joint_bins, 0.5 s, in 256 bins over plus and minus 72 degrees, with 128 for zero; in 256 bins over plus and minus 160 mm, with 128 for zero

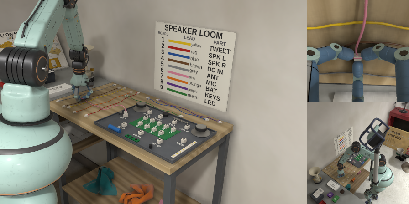R joints -37 47 99 1 26 -117, 402 335 3, 1 8 -100, -89 45 3, 14, tips 0 -16 133, 12 7 133, -13 7 132. Torso joints 306. Base. Camera -412 -900 603, 69 61 -39, 67 -74 2

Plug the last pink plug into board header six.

128 128 128 128 128 128 0 128 137 123 117 122 120 135 124 121 128 128 128 128
